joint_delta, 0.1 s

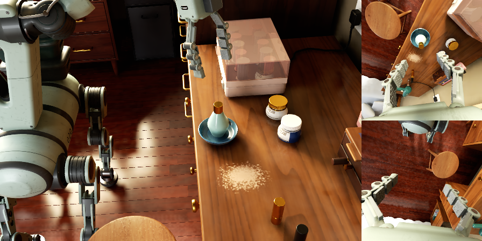R joints 116 5 -85 81 -65 101 -101, 472 94 974, 0 0 -100, 0 100 0, 116. L joints 42 129 -34 102 -67 85 -146, 320 616 975, 19 18 -97, -71 71 0, 80. Torso joints 227. Camera 996 553 1419, -74 -2 -67, 3 100 -6

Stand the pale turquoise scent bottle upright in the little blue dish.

L498500504498501503500500
